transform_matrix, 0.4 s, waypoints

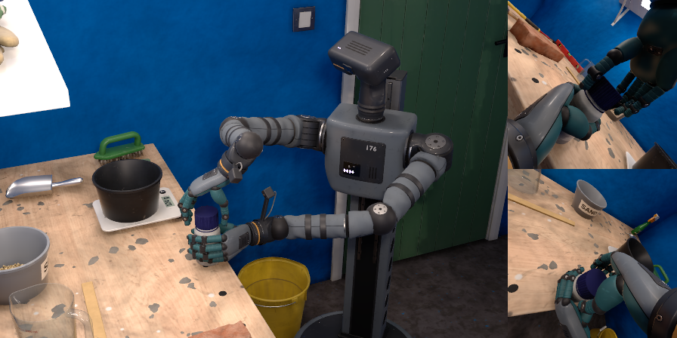R 548 -263 995, 0 0 -100, 29 -96 0, 71, tips 15 3 124, 21 90 125, 4 89 125, -12 90 122, -27 90 109. L 552 -294 949, 28 -96 1, -95 -27 -13, 25, tips 16 -31 121, 21 -73 124, 4 -69 122, -12 -78 122, -26 -81 109. Camera 1789 399 1868, -81 -35 -47, -39 92 0
right matrix: 0.956 0.294 0.005 0.548 0.294 -0.956 0.004 -0.263 0.006 -0.003 -1.000 0.995; gripper: 0.071; thumb: 0.015 0.003 0.124; index: 0.021 0.090 0.125; middle: 0.004 0.089 0.125; ring: -0.012 0.090 0.122; little: -0.027 0.090 0.109
left matrix: -0.124 -0.953 0.275 0.552 -0.029 -0.274 -0.961 -0.294 0.992 -0.127 0.006 0.949; gripper: 0.025; thumb: 0.016 -0.031 0.121; index: 0.021 -0.073 0.124; middle: 0.004 -0.069 0.122; ring: -0.012 -0.078 0.122; little: -0.026 -0.081 0.109

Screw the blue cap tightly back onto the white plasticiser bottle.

right matrix: 0.920 0.392 0.003 0.549 0.392 -0.920 0.004 -0.261 0.004 -0.003 -1.000 0.996; gripper: 0.070; ring: -0.012 0.089 0.121; little: -0.027 0.091 0.109
left matrix: -0.112 -0.961 0.251 0.551 -0.017 -0.251 -0.968 -0.293 0.994 -0.113 0.011 0.947; gripper: 0.010; thumb: 0.016 -0.057 0.111; index: 0.021 -0.057 0.121; middle: 0.004 -0.068 0.122; little: -0.025 -0.080 0.109
